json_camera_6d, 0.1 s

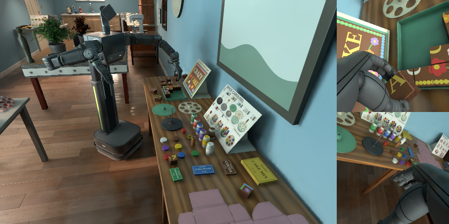R -422 -212 1312, -2 85 53, 87 27 -42, 81, tips 13 -10 103, 18 89 104, 3 90 105, -11 90 102, -24 88 86. L 78 -335 1836, -19 72 67, -66 -59 46, 37, tips 13 -13 104, 19 -62 105, 6 -62 105, -9 -34 48, -18 -34 44. Base. Camera 806, 2 -85 -53
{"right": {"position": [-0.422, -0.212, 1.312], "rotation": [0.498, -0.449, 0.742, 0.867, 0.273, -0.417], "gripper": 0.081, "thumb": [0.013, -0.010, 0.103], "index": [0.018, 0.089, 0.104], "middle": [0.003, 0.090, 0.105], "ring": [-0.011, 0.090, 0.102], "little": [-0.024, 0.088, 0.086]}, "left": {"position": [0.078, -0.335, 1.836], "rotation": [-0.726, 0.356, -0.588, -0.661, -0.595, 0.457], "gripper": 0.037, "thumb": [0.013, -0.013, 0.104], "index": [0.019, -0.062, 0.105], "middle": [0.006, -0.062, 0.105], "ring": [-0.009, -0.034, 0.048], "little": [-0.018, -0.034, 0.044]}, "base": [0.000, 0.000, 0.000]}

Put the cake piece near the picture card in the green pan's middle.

{"right": {"position": [-0.422, -0.212, 1.312], "rotation": [0.498, -0.449, 0.742, 0.867, 0.272, -0.417], "gripper": 0.081, "thumb": [0.013, -0.010, 0.103], "index": [0.018, 0.089, 0.104], "middle": [0.003, 0.090, 0.105], "ring": [-0.011, 0.090, 0.102], "little": [-0.024, 0.088, 0.086]}, "left": {"position": [0.063, -0.310, 1.794], "rotation": [-0.455, 0.462, -0.761, -0.858, -0.456, 0.237], "gripper": 0.022, "thumb": [0.013, -0.021, 0.103], "index": [0.019, -0.058, 0.104], "middle": [0.006, -0.057, 0.104], "ring": [-0.009, -0.035, 0.047], "little": [-0.018, -0.035, 0.044]}, "base": [0.000, 0.000, 0.000]}
